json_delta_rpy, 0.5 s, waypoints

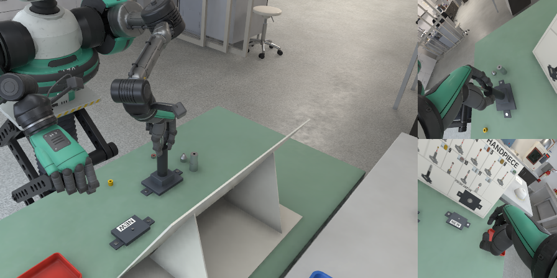R 531 -237 152, 3 7 -100, 100 0 3, 11, tips 17 28 106, 18 65 108, 7 43 74, -10 41 66, -21 39 59. L 503 13 115, 0 -1 -100, 29 -96 1, 20, tips 16 -28 124, 24 -62 126, 6 -64 125, -10 -40 63, -21 -39 56. Base. Camera 1066 -528 656, -51 66 -55, 76 64 6

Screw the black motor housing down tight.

{"right": {"position": {"x": -1.0, "y": 0.4, "z": 0.0}, "grip": 0.12, "thumb": {"thumb_x": 0.0, "thumb_y": -0.2, "thumb_z": 0.5}, "index": {"index_x": 0.0, "index_y": 0.1, "index_z": 0.0}, "middle": {"middle_x": 0.0, "middle_y": 0.0, "middle_z": 0.1}, "ring": {"ring_x": 0.0, "ring_y": 0.0, "ring_z": 0.1}, "little": {"little_x": 0.3, "little_y": -0.2, "little_z": -0.6}}, "left": {"position": {"x": -0.5, "y": 0.2, "z": 0.0}, "rotation": {"roll": -0.1, "pitch": -0.1, "yaw": -68.4}, "grip": 0.05, "thumb": {"thumb_x": 0.7, "thumb_y": -15.2, "thumb_z": -3.9}, "index": {"index_x": -1.7, "index_y": 9.1, "index_z": -2.8}, "middle": {"middle_x": 0.4, "middle_y": 5.7, "middle_z": -2.3}, "ring": {"ring_x": 0.1, "ring_y": -0.9, "ring_z": -5.2}, "little": {"little_x": -0.1, "little_y": -0.8, "little_z": -3.0}}, "base": {"forward": 0.0, "left": -0.1, "turn_left": 0.0}}
